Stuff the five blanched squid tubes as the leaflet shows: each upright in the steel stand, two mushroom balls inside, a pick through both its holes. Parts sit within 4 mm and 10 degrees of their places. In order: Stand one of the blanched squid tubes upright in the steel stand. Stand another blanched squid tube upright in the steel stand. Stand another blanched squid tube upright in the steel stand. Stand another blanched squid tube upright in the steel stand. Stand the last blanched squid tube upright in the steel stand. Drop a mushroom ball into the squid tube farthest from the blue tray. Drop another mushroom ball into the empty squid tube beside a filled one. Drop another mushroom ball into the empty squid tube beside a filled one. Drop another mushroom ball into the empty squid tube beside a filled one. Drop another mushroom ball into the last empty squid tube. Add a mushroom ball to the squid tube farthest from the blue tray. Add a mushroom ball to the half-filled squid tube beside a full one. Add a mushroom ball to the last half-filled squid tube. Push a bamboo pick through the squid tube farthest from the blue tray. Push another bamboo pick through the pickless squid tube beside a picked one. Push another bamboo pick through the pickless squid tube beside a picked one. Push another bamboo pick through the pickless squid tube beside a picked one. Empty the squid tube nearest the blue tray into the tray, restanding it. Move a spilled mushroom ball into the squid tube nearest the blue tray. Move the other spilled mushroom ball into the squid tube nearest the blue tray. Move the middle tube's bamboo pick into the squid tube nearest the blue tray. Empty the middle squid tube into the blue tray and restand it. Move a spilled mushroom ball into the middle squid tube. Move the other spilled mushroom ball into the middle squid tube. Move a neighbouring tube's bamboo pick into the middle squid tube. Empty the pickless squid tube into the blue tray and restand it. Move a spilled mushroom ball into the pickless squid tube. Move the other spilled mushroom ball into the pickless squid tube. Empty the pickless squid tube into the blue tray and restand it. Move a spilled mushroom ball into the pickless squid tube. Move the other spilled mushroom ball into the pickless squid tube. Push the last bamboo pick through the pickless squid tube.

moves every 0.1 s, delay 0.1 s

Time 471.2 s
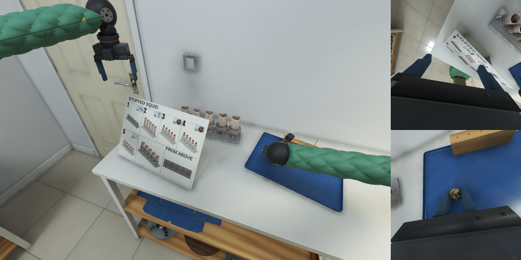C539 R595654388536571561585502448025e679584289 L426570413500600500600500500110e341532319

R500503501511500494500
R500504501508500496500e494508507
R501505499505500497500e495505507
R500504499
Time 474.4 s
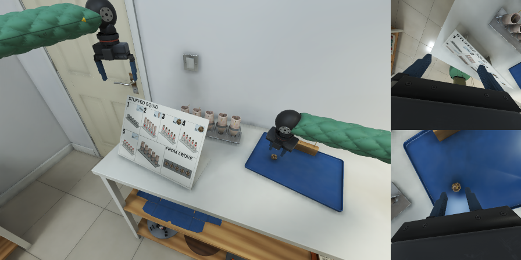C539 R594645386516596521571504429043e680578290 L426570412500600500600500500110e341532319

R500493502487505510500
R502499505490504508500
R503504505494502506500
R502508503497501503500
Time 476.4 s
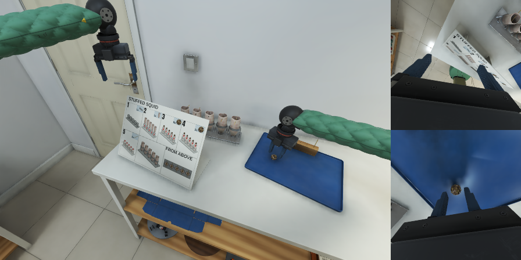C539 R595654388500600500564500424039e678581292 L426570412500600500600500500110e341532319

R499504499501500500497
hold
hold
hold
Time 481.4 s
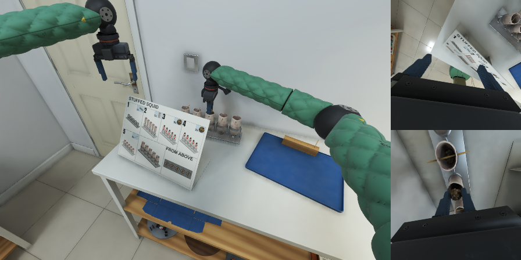C539 R520627440500600501466501406026e611580351 L426570412500600500600500500110e342532318

hold
hold
hold
hold
R501498499
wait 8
R501498499500500500510
hold
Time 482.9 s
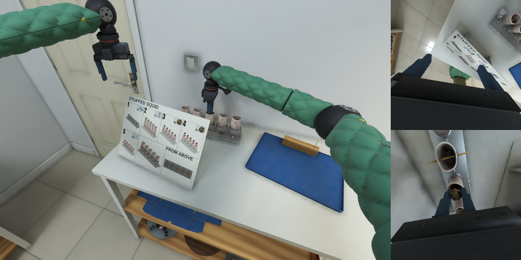C539 R520627440500600501466501406026e612580351 L426570412500600500600500500110e342532318

hold
hold
hold
hold
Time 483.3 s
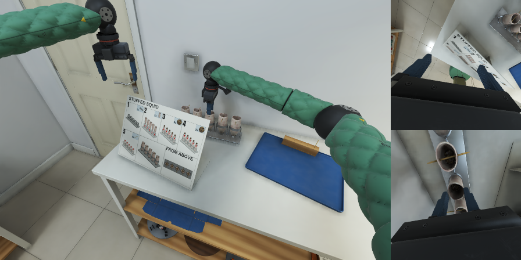C539 R520627440501600501466501406036e611580351 L426570412500600500600500500110e342532318

R501497499
R499489500
R494482501
R485482504
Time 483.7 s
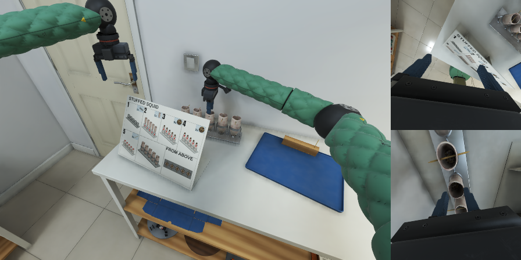C539 R520626441501600500466501406036e611579352 L426570412500600500600500500110e342532318

R477487507
R476491508
R479494506e470496510
R489497503e479497507
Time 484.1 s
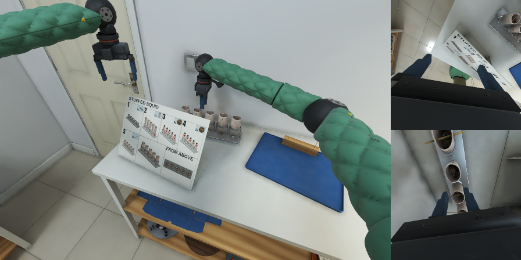C539 R511620444501600500466500406036e603577355 L426571412500600500600500500110e342532318

R496497501
hold
hold
hold
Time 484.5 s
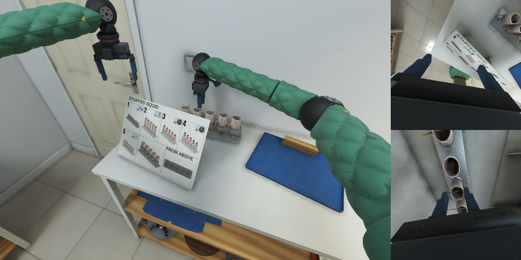C539 R508620445501600500466501406036e600575356 L427570412500600500600500500110e342532318

hold
hold
hold
R501498498
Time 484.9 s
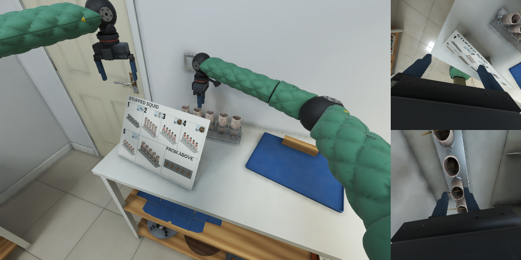C539 R508620445501600501466501406036e600575356 L426570412500600500600500500110e342532318

hold
hold
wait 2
Re491492504
Re493480505
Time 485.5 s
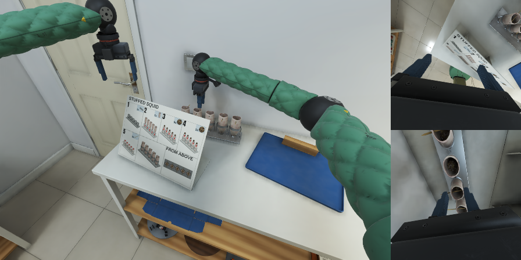C539 R508619445500600501466501406036e600575356 L426570412500600500600500500110e342532318

Re494472505
R501498499e492471505
Re490470505
Re490471504
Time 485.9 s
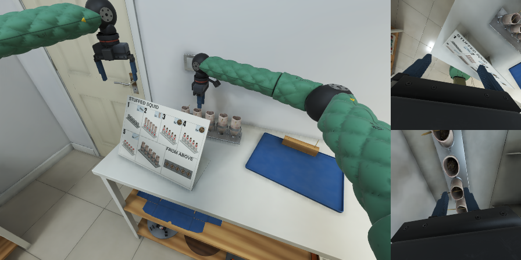C539 R508620445501600500466501406036e601564357 L426571412500600500600500500110e342532318

Re489473503 Le506505507
Re487475503
Re487484503
hold
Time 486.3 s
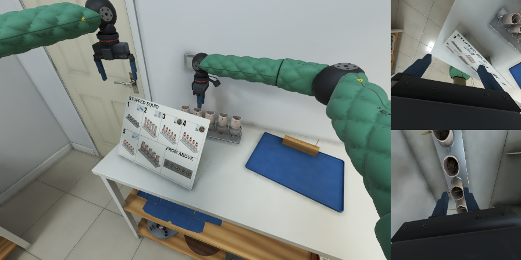C539 R508619445501600501466501406036e601549357 L426570412500600500600500500110e342532318

hold
hold
R502499498500500501497
R501500497503497501496
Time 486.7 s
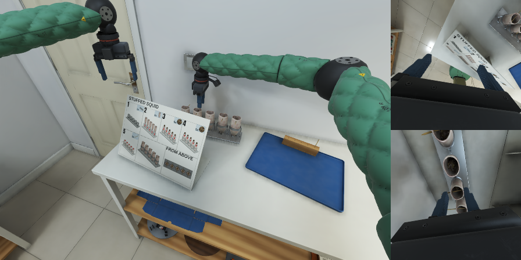C539 R508619445500600501466501406036e600547357 L426570412500600500600500500110e342532318

R500501495507494501500
R499501495510490501500
R499501496512488501497
R499501497513487501500e507502498
